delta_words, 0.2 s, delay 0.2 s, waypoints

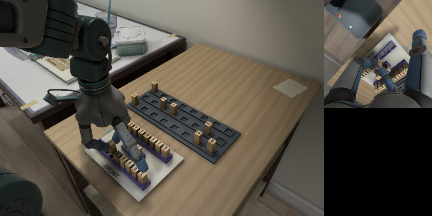R -135 419 370, 0 100 0, 68 0 73, 11, tips 0 -15 157, 115 0 145, 0 15 157, -114 0 146. Base. Camera 499, -2 65 76, 100 3 0

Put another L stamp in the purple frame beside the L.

R down 11 near 1 tipaway 0 close 11t500508496i499500500m500485493r501500500 B500500500
